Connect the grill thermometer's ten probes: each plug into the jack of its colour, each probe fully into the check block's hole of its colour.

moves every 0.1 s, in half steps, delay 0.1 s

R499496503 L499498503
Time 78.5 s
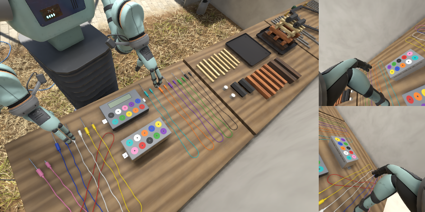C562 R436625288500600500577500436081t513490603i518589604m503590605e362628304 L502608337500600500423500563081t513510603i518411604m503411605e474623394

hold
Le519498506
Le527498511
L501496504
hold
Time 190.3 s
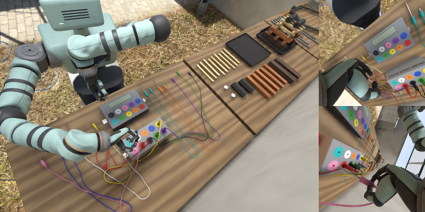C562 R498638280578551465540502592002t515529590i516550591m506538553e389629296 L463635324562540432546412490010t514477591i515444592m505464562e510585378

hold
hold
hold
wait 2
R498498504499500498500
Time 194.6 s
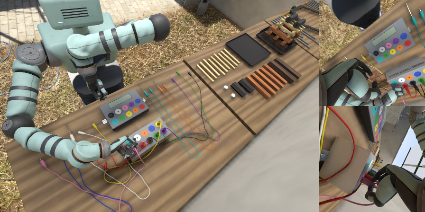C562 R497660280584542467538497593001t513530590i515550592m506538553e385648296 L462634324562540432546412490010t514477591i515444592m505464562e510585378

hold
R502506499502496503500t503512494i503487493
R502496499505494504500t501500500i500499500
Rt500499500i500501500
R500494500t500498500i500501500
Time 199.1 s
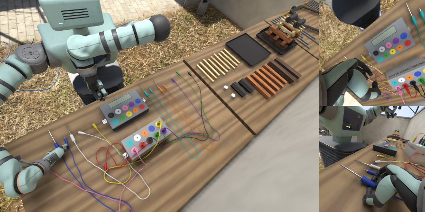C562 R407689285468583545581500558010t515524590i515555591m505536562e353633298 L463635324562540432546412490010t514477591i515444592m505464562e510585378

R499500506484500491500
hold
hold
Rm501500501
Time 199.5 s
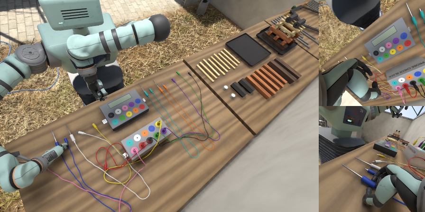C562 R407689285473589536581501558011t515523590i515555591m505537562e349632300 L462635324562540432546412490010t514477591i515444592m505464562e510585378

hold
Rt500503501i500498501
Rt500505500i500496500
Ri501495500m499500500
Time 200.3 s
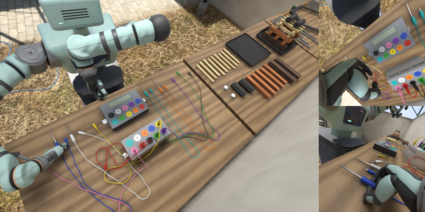C562 R407689285473589536581501558004t515527591i515551592m505537563e349632300 L463635324562540432546412490010t514477591i515444592m505464562e510585378

Rt501513493i503486492m501500497
R501496502t502515492i503485491
R509474499499498498500t502516492i503485492m500500497
R525450498495498496500t502514493i503487493m500500497
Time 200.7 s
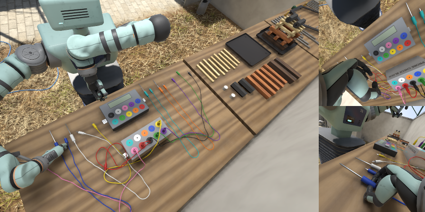C562 R407690285473589536581501558002t515528589i516548590m506537560e349632300 L462635324562540432546412490010t514477591i515444592m505464562e510585378

R554434497490496490500t501510496i502491496
R579426499484492480500t500506498i501494498m500500497
R593426505478490474500
R597430507475490471500t501509496i500492495m500500498
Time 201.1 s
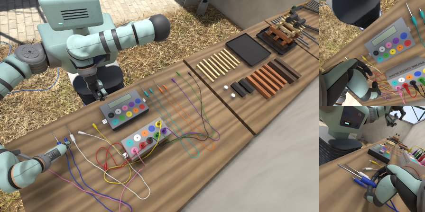C562 R418677284480594528579499561002t515528590i517549591m506537557e353628299 L462634324562540432546412490010t514477591i515444592m505464562e510585378

R599432510475490466500t502511495i502490494m500500498
R598432513474488465500t502512494i502488493m500500498
R599434515471486464500t502514493i502487492
R602436515469486461500t503515491i500486490m500501499e547486495
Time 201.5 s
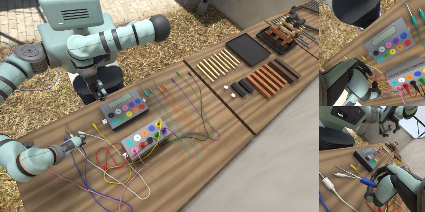C562 R441662284501600509572493569002t515528590i519548591m506537554e362624297 L462635324562540432546412490010t514477591i515444592m505464562e510585378

R602440518469486458500t504516491i500485490m500501499
R601440521469486458500t504517491i502484490
R601442521469486461500
R604444521469486461500
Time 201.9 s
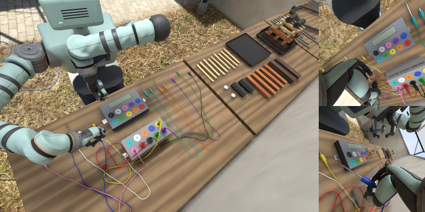C562 R465649287531594487562491578002t515529589i515548591m506538553e371622296 L462635324562540432546412490010t514477591i515444592m505464562e510585378

R605448523469486461500
R605450526470488460500
R605454530473488463500
R606460535472488466500
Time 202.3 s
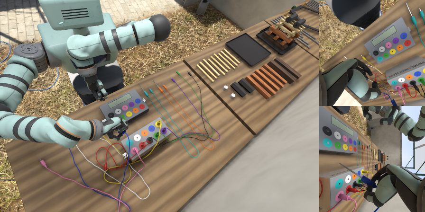C562 R489637291558577472550493586002t515529589i516548591m506538553e385622297 L463635324562540432546412490010t514477591i515444592m505464562e510585378

R605474545474490469500
R596492553478492471500
R560516549484494480500
R521536541492496488500
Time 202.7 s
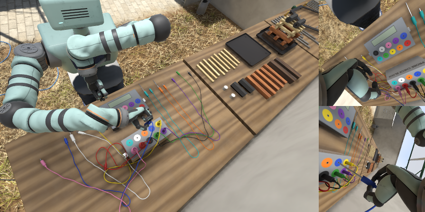C562 R512631300575556465542499591002t515529589i516548591m506538553e401623300 L463635324562540432546412490010t514477591i515444592m505464562e510585378

R503534529496498493500t502515492i503485491
R500524517t501511495i502489494m500500499
R500518510t501507497i501492496
R499514506
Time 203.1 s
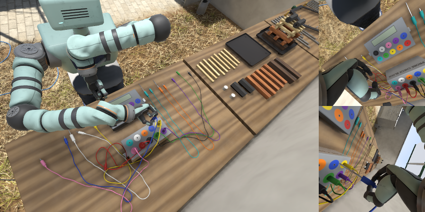C562 R515637306579550464541501591002t515529590i516548591m506538553e402628299 L463635324562540432546412490010t514477591i515444592m505464562e510585378

R499506503
R498502501
R498502504
R498500504
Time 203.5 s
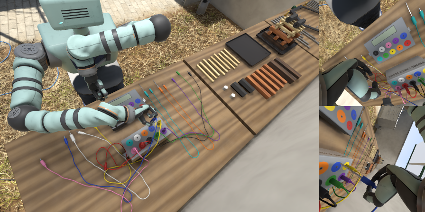C562 R515640306579550464541501591003t516528590i515548591m506538552e401629299 L463635324562540432546412490010t514477591i515444592m505464562e510585378

hold
hold
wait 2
R503496501498500494500
R508494497495500489500
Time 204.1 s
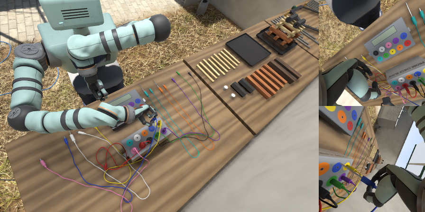C562 R515640306579549464541501591003t516528590i515548591m506538552e401630299 L463635324562540432546412490010t514477591i515444592m505464562e510585378

R503500501491500480500
R495504503488500472500
R493502504492500481500
R495498503
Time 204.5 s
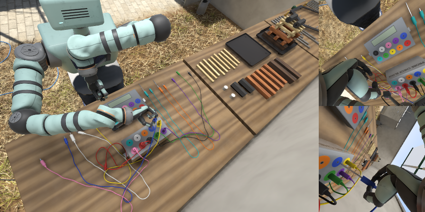C562 R516641306586534462541501591003t516528590i515548591m506538552e399635298 L463635324562540432546412490010t514477591i515444592m505464562e510585378

R498496504499500498500
hold
R499498503
hold
R499498503
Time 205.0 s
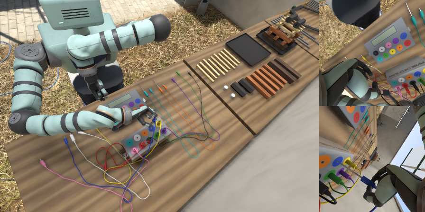C562 R516640306586532461541501591003t516528590i515548591m506538552e398636298 L463635324562540432546412490010t514477591i515444592m505464562e510585378

R501500504
R502504503
R502506503
R499506503
R499508503
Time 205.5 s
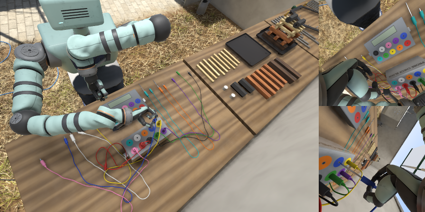C562 R516642306586532461541501591003t516528590i515548591m506538552e398637298 L463635324562540432546412490010t514477591i515444592m505464562e510585378

R499506503
R498502504
hold
hold
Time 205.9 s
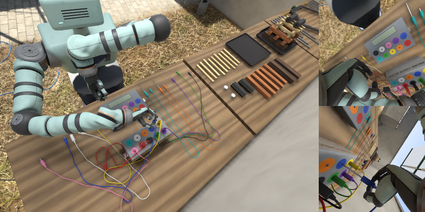C562 R516644306586532461541501591003t516528590i515548591m506538552e398638298 L463635324562540432546412490010t514477591i515444592m505464562e510585378

R499496503
hold
R498502504t500511495i502490494m500500501
R494512502t500512495i502489494
R493518500
R496518501
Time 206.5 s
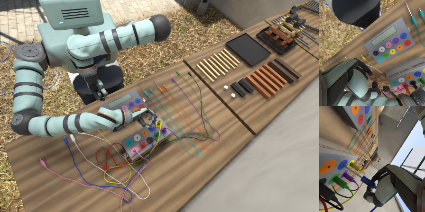C562 R516645306586532461541501591003t515528590i516548591m506538552e398639298 L463635324562540432546412490010t514477591i515444592m505464562e510585378

R498516501t501514493i500487492
R499512503t501517490i499485490
R499508503t501519488i500483488
R498508504t502521487i504481487
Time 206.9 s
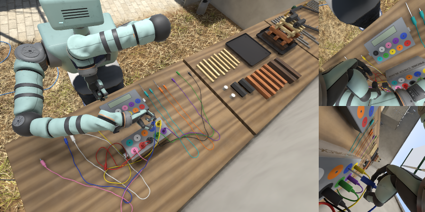C562 R516649306586532461541500591002t515528590i516548591m506538553e397642298 L463635324562540432546412490010t514477591i515444592m505464562e510585378

R498510504501500502500t503522485i505479484
R499510503t504523484i505478483
R499518503
R498524504t504522485
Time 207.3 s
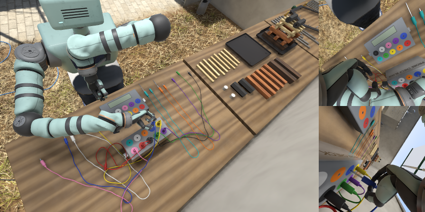C562 R516651306586533461541500591001t514529590i515548591m506538553e397643298 L463635324562540432546412490010t514477591i515444592m505464562e510585378

R498532504
R499540503
R499536503
R499528503
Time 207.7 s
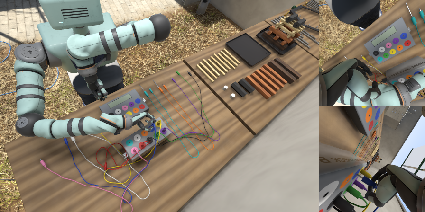C562 R516656306586533462541500591001t513530590i515548591m506538553e397646298 L463635324562540432546412490010t514477591i515444592m505464562e510585378

R499522503
R499520503501498502500
R501516504
R501516504
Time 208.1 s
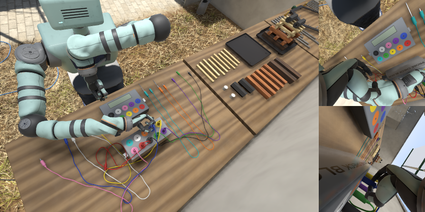C562 R516660306586533462540500592001t513530589i515548591m506538553e397649299 L463635324562540432546412490010t514477591i515444592m505464562e510585378

hold
hold
hold
R499504503t503512494i502487493 L502498499
R499498503501498502500t501500500i500499500
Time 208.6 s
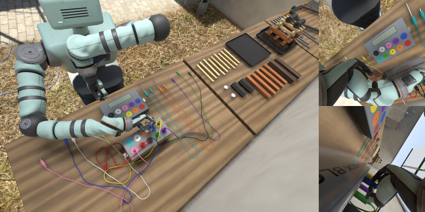C562 R516661306586533462540499592001t512530589i515548591m506538553e398650299 L462635324562540432546412490010t514477591i515444592m505464562e510585378

R501498504t500499500i499500500 L502498499
R498496504t499499500i499501500
R484480508500500500500t500499500i500501499
R466466511501500502500t500498500i500502499
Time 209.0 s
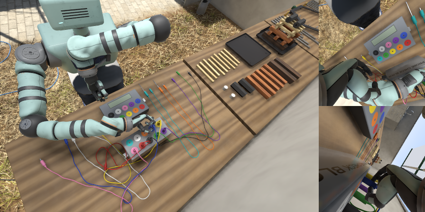C562 R516660306586535463539499592004t512527590i515550592m506538553e397649299 L463635323562540432546412490010t514477591i515444592m505464562e510585378

R433474502509504513500t501495501i499505499m500499503
R406494486521506527500t502496501m500500505
R401508478531508539500m500500505
R404514476537510547500i500501500m500500505
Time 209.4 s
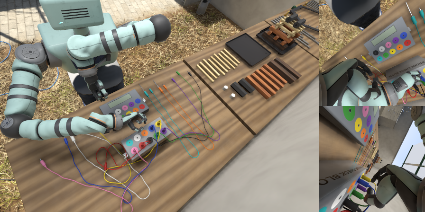C562 R502657305581546464542496591010t513524590i515555591m506537555e386642296 L463635324562540432546412490010t514477591i515444592m505464562e510585378

R412518477538512549500t501500500m500500504
R421518479539512551500m500499504
R423518480539512551500
R425518478539510551500
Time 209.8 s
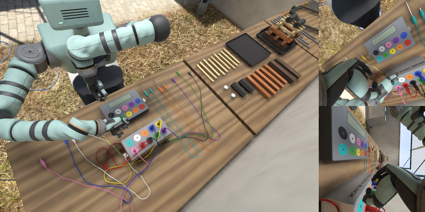C562 R482662300556579476553488584011t514523591i514556591m506537561e374635295 L463635323562540432546412490010t514477591i515444592m505464562e510585378

R428520479539510551500
R428520479539512551500
R426520480539512551500
R425522478539512551500
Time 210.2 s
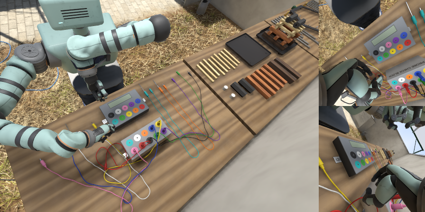C562 R464668296521598500565486574011t514523591i514556591m506536562e371631295 L463635323562540432546412490010t514477591i515444592m505464562e510585378

R422524478539512551500
R418526478539510551500
R411532479538510549500
R409534480536510546500
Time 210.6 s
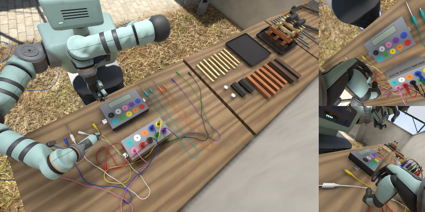C562 R445674291485595529576492565011t514523591i514556591m506536562e371630295 L463635323562540432546412490010t514477591i515444592m505464562e510585378

R424530484525508534500
R445526494513504520500
R471514500
R492502503
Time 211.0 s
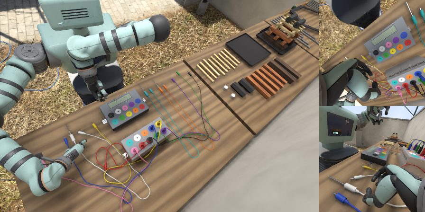C562 R428680288466581548581499559011t514523591i514556591m506536562e369632295 L463635323562540432546412490010t514477591i515444592m505464562e510585378

L502496503
hold
R499500506
R492512513497500499500
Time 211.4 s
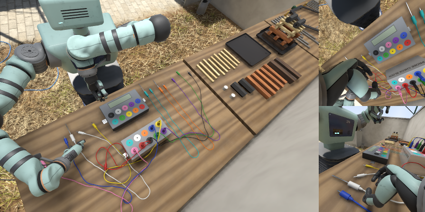C562 R427681288465580548581499559011t514523591i514556591m506536562e369633295 L463635323562540432546412490010t514477591i515444592m505464562e510585378

R483524521493500497500
R479528526
R477524527497500499500
R482514524
